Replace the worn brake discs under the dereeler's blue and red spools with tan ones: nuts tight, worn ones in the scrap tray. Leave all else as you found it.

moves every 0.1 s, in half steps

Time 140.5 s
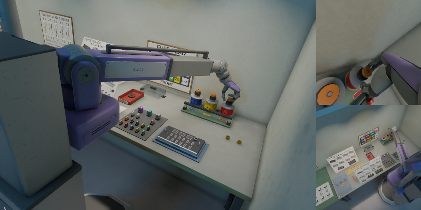C529 R616627519500600500600500504040t514522622i523579623m506574623r491531578l482532570e566574503

R520498547i500495500
R564498504i500499500m499492499
R552498466m500498499
R513498445
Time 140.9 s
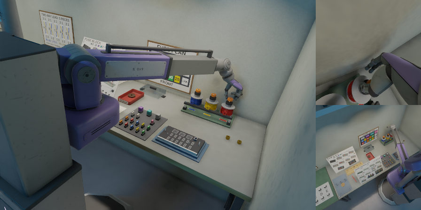C529 R623627525500600500600500505037t516521622i524573623m506573623r491531578l482532570e574575507

R504496436m500501500
R515498441t493504499
R497498485t496509499
R463498528t499507499
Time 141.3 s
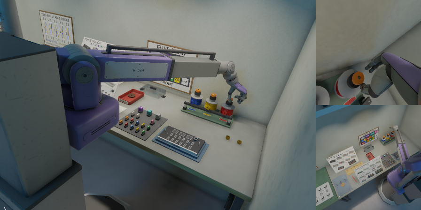C529 R623627516500600500600500505038t514520622i524573623m506574623r491531578l482532570e574574498

R463496531t501502500
hold
R498498501t502499500
Rt501499500
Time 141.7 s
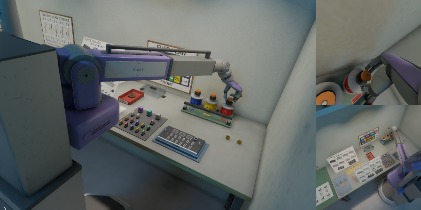C529 R619627520500600500600500504036t515522622i524573623m506574623r491531578l482532570e570574502

hold
hold
Rt500503500i500497500m500497500
Rt500504500i500495500m500495500
Rt500504500i500495500m500495500
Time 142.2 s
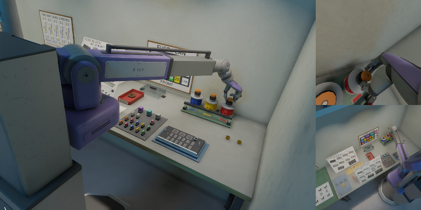C529 R619627520500600500600500505031t515524622i524570623m506570623r491531578l482532570e570574502

Rt500504500i500495500m500495500
Rt500499500i500495500m500495500
Ri500495500m500495500
Ri500499500m500495500
